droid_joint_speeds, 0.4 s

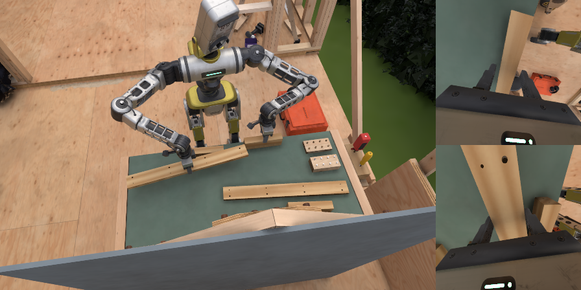R joints 105 47 -118 106 95 -71 143, 430 -212 107, 0 0 -100, -100 -6 0, 63. L joints 59 53 -65 124 75 -99 -30, 355 196 105, 0 0 -100, -100 10 0, 52. Torso joints 468. Base. Camera 1082 -165 1317, -52 8 -85, 23 97 -4

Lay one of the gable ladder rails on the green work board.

[0.35, 0.06, 0.22, 0.00, 0.34, -0.43, -0.80, 0.56, -0.01, 0.00, -0.01, 0.00, -0.01, 0.01, 0.00, 0.53, 0.005, 0.000, 0.000, 0.000]
